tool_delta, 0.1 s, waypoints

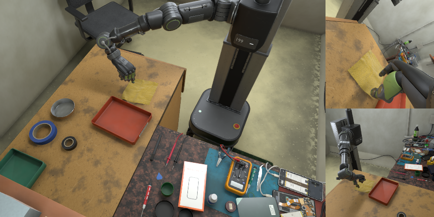R -175 850 745, -13 96 -23, 94 5 -33, 27, tips 16 21 113, 17 79 113, 6 50 71, -12 46 64, -26 44 58. Camera 924, 0 83 56, 100 0 0

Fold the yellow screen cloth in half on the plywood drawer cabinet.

R505501517500500500501t500500500i500500500m500500500r500500500l500500500
